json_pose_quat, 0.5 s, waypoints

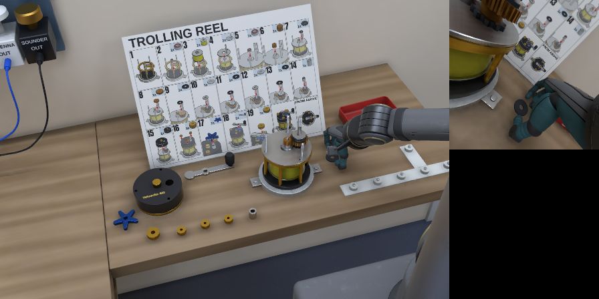R 515 -29 819, 0 9 -100, 100 0 0, 25, tips 13 13 90, 13 65 91, 5 37 62. Base. Camera -220 350 1658, 70 -13 -70, -23 -97 -6
{"arm": {"position": [0.515, -0.029, 0.819], "rotation": [0.032, -0.708, -0.705, -0.030], "gripper": 0.025, "thumb": [0.013, 0.013, 0.090], "index": [0.013, 0.065, 0.091], "middle": [0.005, 0.037, 0.062]}, "base": [0.000, 0.000, 0.000]}

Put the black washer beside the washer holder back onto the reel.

{"arm": {"position": [0.515, -0.029, 0.817], "gripper": 0.019, "thumb": [0.014, 0.017, 0.090], "index": [0.013, 0.060, 0.091]}}
